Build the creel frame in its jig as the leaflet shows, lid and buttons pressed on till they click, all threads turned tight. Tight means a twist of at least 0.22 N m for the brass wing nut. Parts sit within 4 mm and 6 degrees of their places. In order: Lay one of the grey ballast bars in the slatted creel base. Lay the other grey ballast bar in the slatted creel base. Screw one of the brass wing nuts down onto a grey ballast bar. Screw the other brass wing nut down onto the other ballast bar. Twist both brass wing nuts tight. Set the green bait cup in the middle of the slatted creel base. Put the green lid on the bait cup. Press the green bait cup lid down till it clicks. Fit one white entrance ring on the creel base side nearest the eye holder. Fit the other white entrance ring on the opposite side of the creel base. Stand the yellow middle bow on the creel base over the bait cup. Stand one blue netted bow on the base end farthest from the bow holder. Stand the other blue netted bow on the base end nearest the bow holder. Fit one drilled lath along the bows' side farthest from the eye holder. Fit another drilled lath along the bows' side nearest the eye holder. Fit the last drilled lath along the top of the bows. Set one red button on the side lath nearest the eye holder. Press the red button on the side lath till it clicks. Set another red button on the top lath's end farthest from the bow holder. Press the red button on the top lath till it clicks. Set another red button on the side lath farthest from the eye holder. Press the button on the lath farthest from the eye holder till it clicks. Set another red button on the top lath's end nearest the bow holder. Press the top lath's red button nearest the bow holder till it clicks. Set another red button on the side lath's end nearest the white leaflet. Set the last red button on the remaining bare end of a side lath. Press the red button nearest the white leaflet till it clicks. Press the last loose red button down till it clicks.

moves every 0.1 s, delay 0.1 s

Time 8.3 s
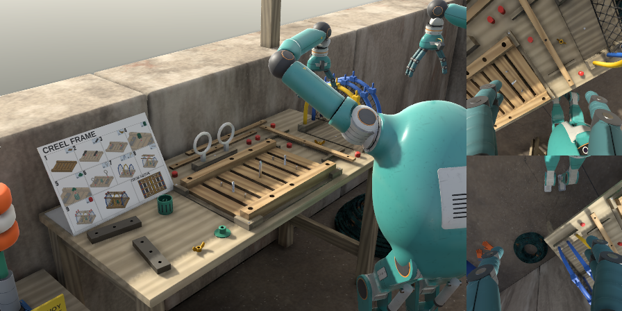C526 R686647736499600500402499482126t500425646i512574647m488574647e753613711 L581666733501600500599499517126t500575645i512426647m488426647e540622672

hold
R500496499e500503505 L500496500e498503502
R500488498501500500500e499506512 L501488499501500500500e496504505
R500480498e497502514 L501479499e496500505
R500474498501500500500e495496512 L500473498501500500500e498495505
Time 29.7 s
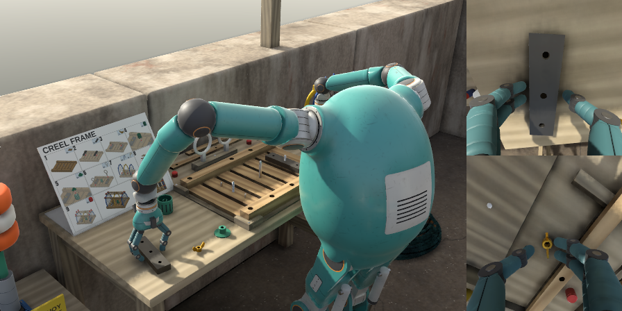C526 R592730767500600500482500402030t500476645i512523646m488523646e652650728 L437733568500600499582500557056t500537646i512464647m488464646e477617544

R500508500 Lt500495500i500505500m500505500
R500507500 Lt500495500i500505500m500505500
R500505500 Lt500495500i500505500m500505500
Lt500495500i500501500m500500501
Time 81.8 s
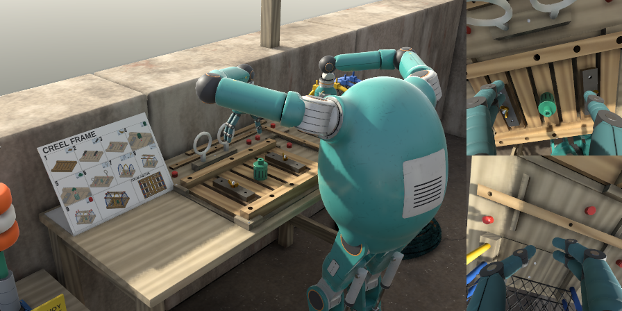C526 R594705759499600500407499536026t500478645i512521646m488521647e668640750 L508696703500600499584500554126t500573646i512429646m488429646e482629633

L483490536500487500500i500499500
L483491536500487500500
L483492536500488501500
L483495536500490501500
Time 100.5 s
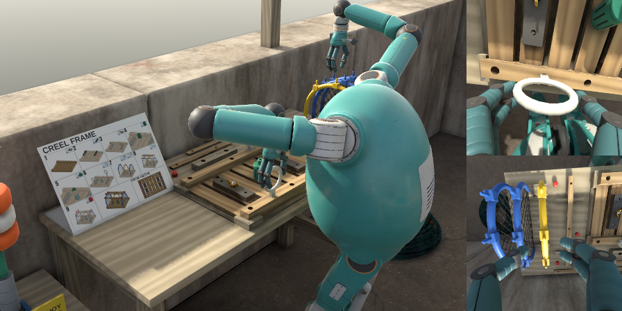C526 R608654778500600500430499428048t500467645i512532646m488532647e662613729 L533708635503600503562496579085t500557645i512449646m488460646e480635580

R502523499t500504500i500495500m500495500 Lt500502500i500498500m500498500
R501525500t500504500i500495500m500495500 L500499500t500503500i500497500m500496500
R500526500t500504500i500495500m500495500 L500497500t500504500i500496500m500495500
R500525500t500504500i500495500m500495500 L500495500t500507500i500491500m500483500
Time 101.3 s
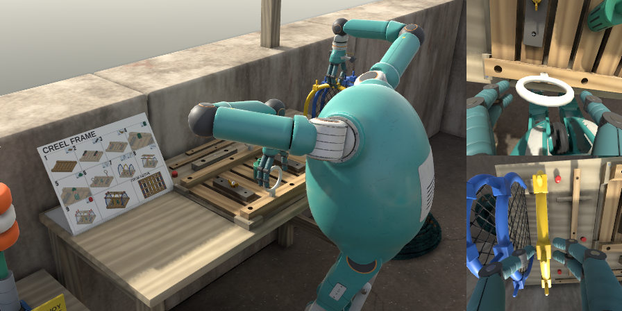C526 R608673778500600500430499428026t500477645i512521646m488520647e663613728 L533704635503600503562496579111t500566645i512437646m488439647e480632580

R500500500t500504500i500495500m500494500 L499472500t500499500e503480496
Rt500504500i500495500m500494500 L499475500
Rt500501500i500499500m500498499 L500484500
Rt500507497i500496498m500494497
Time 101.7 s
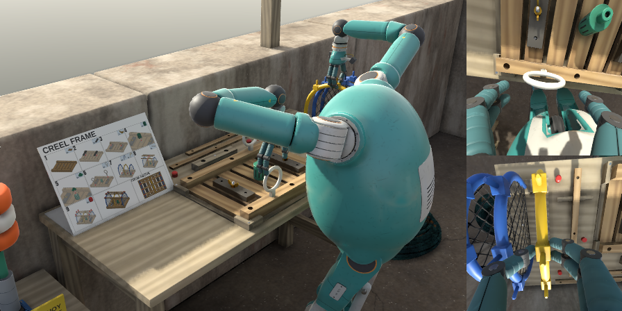C526 R608673778500600500430499428019t500480646i512516647m488516647e663613728 L533692635503600503562496578110t500564645i512438646m488437647e481624578

Rt500514494i500491496m500490495
Rt500517493i500489495m500487495
Ri500489496
Rt500515494
R500499500 L500500499
R500489500 L494496490
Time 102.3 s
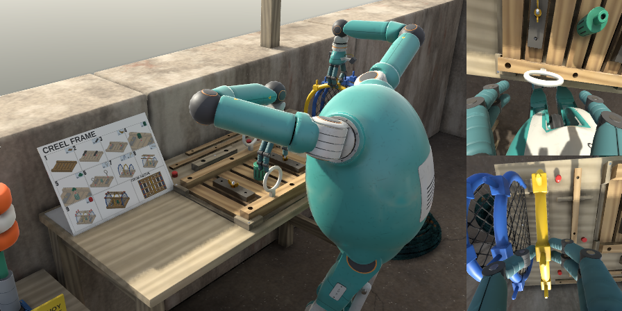C526 R608673778500600500430499428017t500481645i512515646m488515646e663613728 L533690635503600503562496578110t500565645i512437646m488437647e481623578

R500476500 L486492476
R499466498 L478487462499500500500
R496461496 L472484452499500501500
R487463486500500501500 L470483449499500501500e514489425
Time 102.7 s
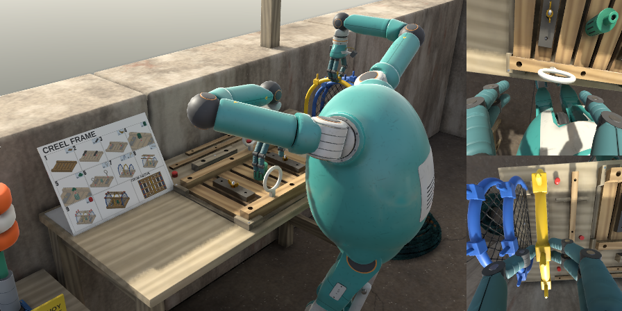C526 R608664778499600500430499428017t500481645i512515646m488515646e663612728 L527687625503600503562496578110t500565645i512437646m488437647e481621564

R476468473 L471483449
R469473465499500501500 L470482449499500501500e527503428
R466478462498500501500 L470483448e534506432
R465480461498500501500 L469483448498500501500e543495436
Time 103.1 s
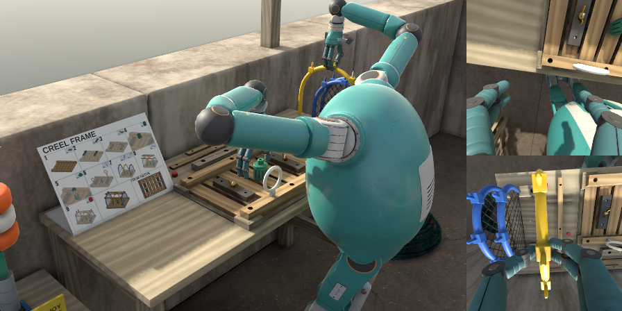C526 R599650767498600499430498428017t500481645i512515646m488515647e661612730 L514679603502600502562497578110t500565645i512437646m488437647e490619530

R465480461498500502500 L470482448498500502500
R465479461498500502500 L470482448
R465481461497500502500 L470484448498500501500
R465480461497500502500 L469485448
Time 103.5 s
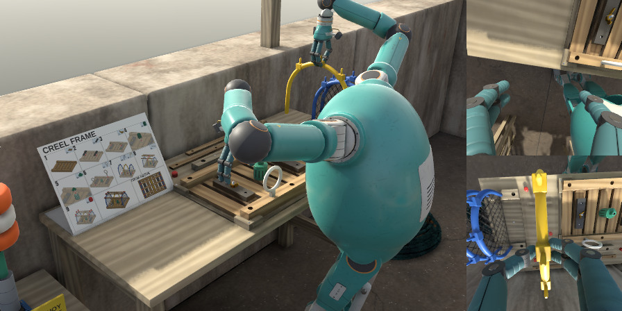C526 R584641750496600497430495428017t500481645i512515646m488515647e652613736 L501671580501600501562498579110t500565645i512437646m488437647e511616505

R465480461498500502500 L470488449498500501500
R465480461498500502500e460498512 L476499458
R465480461498501502500e456493508 L484512471
R465480461e453489505 L491512485
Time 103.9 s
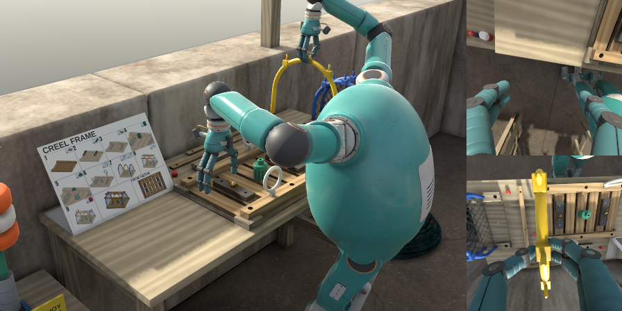C526 R568632732493600494431490429017t500481645i512515646m488515647e636614742 L489667558500600500562500579110t500565645i512437646m488437647e529613496

R464482460e452485500 L497505495
R464484460500500500500e455478493
R464489459501500498500e457475488
R463492458502500498500e461472483 L500500501
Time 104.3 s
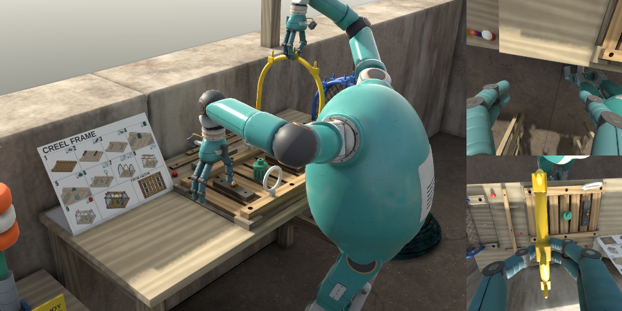C526 R553624715493600493430490429017t500481645i512515646m488515647e615607742 L487670554500600499562501579110t500565645i512437646m488437647e531613495

R462497458503500498500e458474479
R465507460503500498500e459484481
R467520463503500498500
R472534469
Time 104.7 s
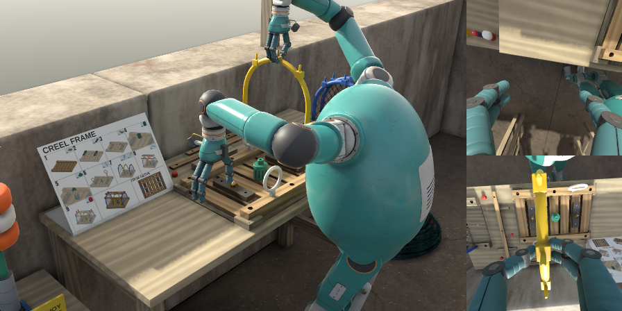C526 R537623696497600498430496429017t500481645i512515646m488515647e596597734 L487670555500600499562501579110t500565645i512437646m488437647e531613495

R479543476501500499500
R484549482
R487551486e485515501
R492546490
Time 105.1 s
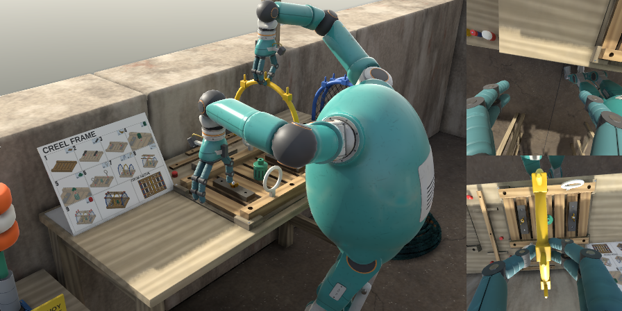C526 R527641685499600500430500429017t500481645i512515646m488515647e583601731 L487670555500600499562501579110t500565645i512437646m488437647e531613495

R496536494500499500500
R498522497
hold
R500500500
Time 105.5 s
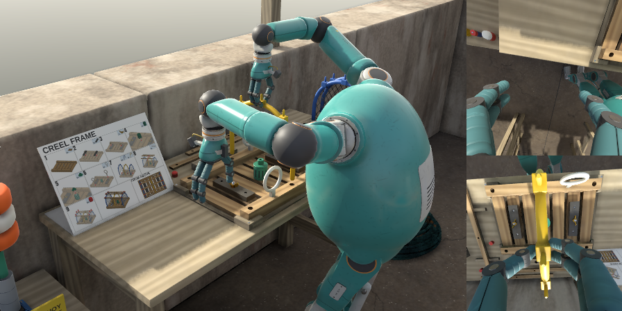C526 R524658682500600500430500428017t500481645i512515646m488515647e579607732 L487670555500600499562501579110t500565645i512437646m488437647e531613495

hold
hold
R501502500499500500500
R502506499498500501500
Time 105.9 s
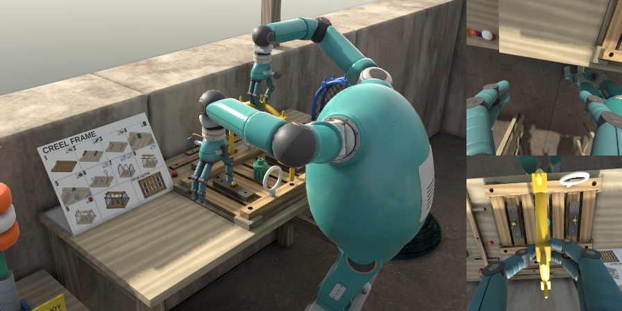C526 R524658682499600500430499428017t500481645i512515646m488515647e579607732 L487670555500600499562501579110t500565645i512437646m488437647e531613495

R501508499
R500508499
R500509500
R500509500
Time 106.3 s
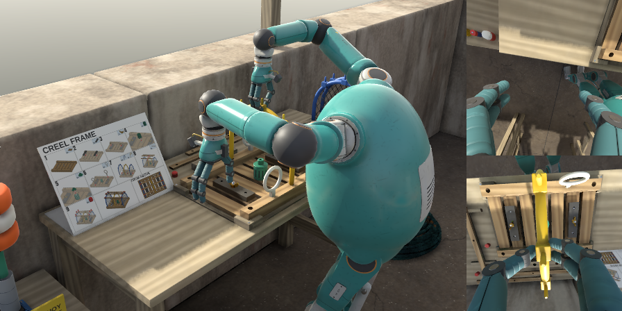C526 R524661681498600498430498428017t500481645i512515646m488515647e580608733 L487670555500600499562501579110t500565645i512437646m488437647e531613495

R500506500
hold
hold
R500508500
